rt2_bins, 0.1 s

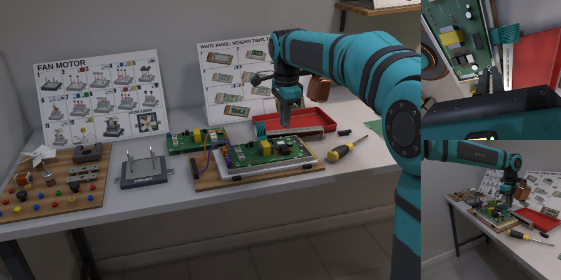R 694 131 99, 0 0 -100, 97 23 0, 8. Camera -210 266 566, 86 9 -50, 5 -100 -8

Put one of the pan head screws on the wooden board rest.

0 138 144 129 128 128 128 255
